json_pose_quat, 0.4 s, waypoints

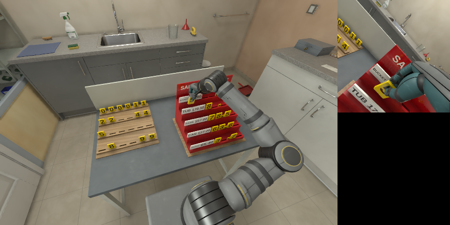R 503 -137 248, 11 0 -99, 99 0 11, 3, tips 13 32 104, 18 47 105, 4 47 105. Base. Head -17 46. Camera 17 135 697, 67 -20 -72, -28 -96 0
{"arm": {"position": [0.503, -0.137, 0.248], "rotation": [0.038, 0.704, 0.708, 0.040], "gripper": 0.003, "thumb": [0.013, 0.032, 0.104], "index": [0.018, 0.047, 0.105], "middle": [0.004, 0.047, 0.105]}, "base": [0.000, 0.000, 0.000], "head": [-0.288, 0.799]}

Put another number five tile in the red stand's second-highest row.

{"arm": {"position": [0.493, -0.274, 0.247], "rotation": [0.033, 0.707, 0.706, 0.034], "gripper": 0.000, "thumb": [0.014, 0.037, 0.103], "index": [0.017, 0.043, 0.104], "middle": [0.004, 0.046, 0.105]}, "head": [-0.290, 0.799]}
